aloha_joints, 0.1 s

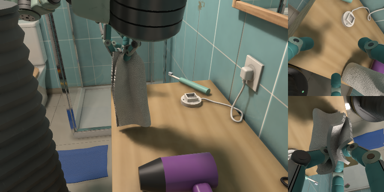R joints 41 75 -35 136 135 -129 13, 311 -357 1072, -3 2 -100, 3 100 2, 7, tips 0 -8 146, 9 7 147, -11 11 146. L joints 58 -1 -66 97 73 -91 -136, 475 -217 1056, 27 -59 -77, 31 -70 64, 75, tips 0 46 147, 40 -23 147, -40 -23 147. Torso joints 494. Camera -109 -752 1288, 67 53 -51, 61 -79 -2
[1.018, -0.026, -1.153, 1.688, 1.270, -1.586, -2.373, 0.53, 0.000, 0.046, 0.147, 0.040, -0.023, 0.147, -0.040, -0.023, 0.147, 0.719, 1.306, -0.619, 2.376, 2.350, -2.244, 0.229, 0.05, 0.000, -0.008, 0.146, 0.009, 0.007, 0.147, -0.011, 0.011, 0.146, 0.494]

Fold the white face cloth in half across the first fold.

[1.016, -0.026, -1.154, 1.688, 1.268, -1.585, -2.375, 0.53, 0.000, 0.046, 0.147, 0.040, -0.023, 0.147, -0.039, -0.023, 0.146, 0.780, 1.302, -0.696, 2.390, 2.343, -2.205, 0.640, 0.29, 0.000, 0.025, 0.121, -0.028, -0.017, 0.108, 0.025, -0.015, 0.110, 0.495]
